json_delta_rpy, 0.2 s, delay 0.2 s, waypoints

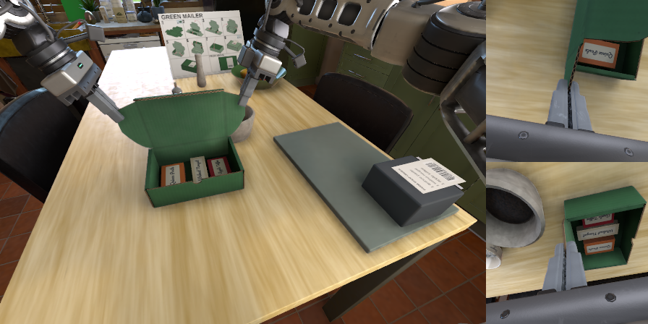R 589 -146 170, 3 40 -91, -100 -1 -4, 2. L 587 143 171, 3 -40 -91, -100 2 -4, 2. Base. Head -15 42. Camera 121 -22 399, 72 -19 -67, -26 -97 0

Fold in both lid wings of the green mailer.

{"right": {"position": {"x": -1.3, "y": 0.2, "z": 0.3}, "rotation": {"roll": 0.2, "pitch": 0.0, "yaw": -1.5}, "grip": 0.00}, "left": {"position": {"x": -1.2, "y": -0.4, "z": 0.7}, "rotation": {"roll": 0.0, "pitch": 0.1, "yaw": 1.3}, "grip": 0.00}, "base": {"forward": -0.5, "left": 0.0, "turn_left": 0.0}}
